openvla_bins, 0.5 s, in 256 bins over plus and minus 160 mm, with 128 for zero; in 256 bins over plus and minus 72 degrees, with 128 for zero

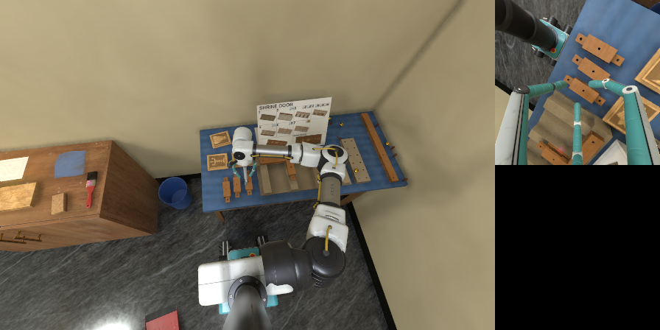R -12 70 1122, 3 63 77, -12 -77 63, 53, tips 0 -33 200, 29 16 199, -28 16 199. Base. Camera 1156, 0 -43 -90

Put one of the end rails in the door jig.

63 168 151 128 128 128 78 128 128 128 128 128 128 128 128 128 128 128 128
